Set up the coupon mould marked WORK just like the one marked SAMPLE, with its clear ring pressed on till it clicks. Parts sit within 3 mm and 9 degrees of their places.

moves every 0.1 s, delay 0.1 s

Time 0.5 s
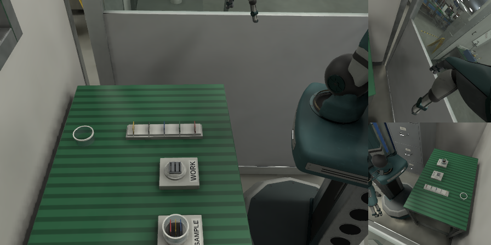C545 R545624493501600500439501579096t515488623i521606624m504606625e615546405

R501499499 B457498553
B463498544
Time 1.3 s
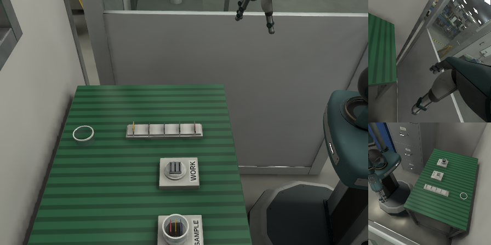C545 R551624476501600500427500569096t515488623i521606624m504606625e636546400

hold
hold
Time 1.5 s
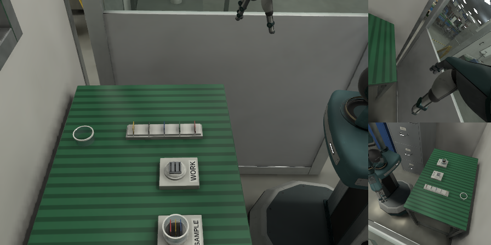C545 R551624476501600500427500569096t515488623i521606624m504606625e636546400

Ri498500500m500487500
Ri496500500m500461491
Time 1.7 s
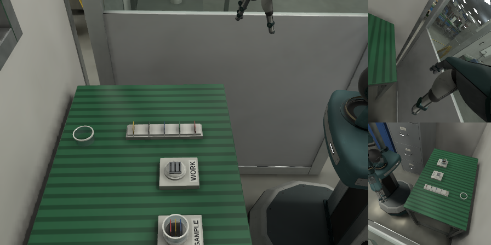C545 R551624476501600500427500569096t515488623i521606624m504606625e636546400

Ri495500500m501444468
Rm502455454
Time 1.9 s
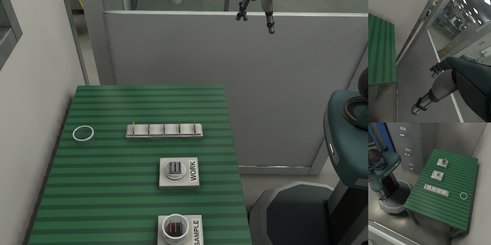C545 R551624476501600500427500569088t515488623i518605624m504577620e636546400

Ri498500500m502479461
hold
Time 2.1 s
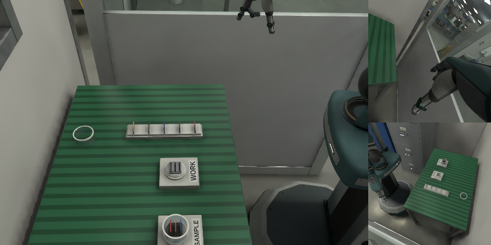C545 R551624476501600500427500569072t515488623i516604624m505545586e636546400

hold
hold
